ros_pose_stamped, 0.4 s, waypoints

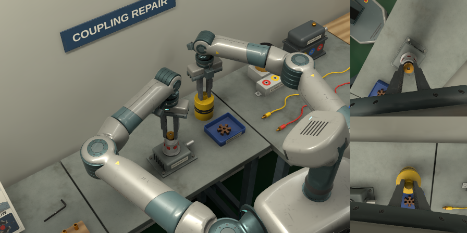R 773 -105 111, 0 -1 -100, 0 -100 1, 25. L 629 118 142, 0 0 -100, 65 76 0, 28. Base. Camera -372 579 1394, 62 -30 -72, -46 -89 -3
right_pose: {position: {x: 0.7733, y: -0.1049, z: 0.1109}, orientation: {x: 1.000, y: -0.001, z: -0.002, w: 0.004}}
right_gripper: {position: 0.0247}
left_pose: {position: {x: 0.6291, y: 0.1180, z: 0.1417}, orientation: {x: -0.348, y: -0.937, z: -0.001, w: 0.000}}
left_gripper: {position: 0.0283}
base: {forward: 0.0000, left: 0.0000, turn_left: 0.000}

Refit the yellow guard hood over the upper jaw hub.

right_pose: {position: {x: 0.7728, y: -0.1047, z: 0.1119}, orientation: {x: 1.000, y: -0.001, z: -0.003, w: 0.004}}
right_gripper: {position: 0.0000}
left_pose: {position: {x: 0.6287, y: 0.1185, z: 0.1426}, orientation: {x: -0.356, y: -0.934, z: 0.000, w: 0.000}}
left_gripper: {position: 0.0463}
base: {forward: 0.0002, left: 0.0000, turn_left: 0.000}
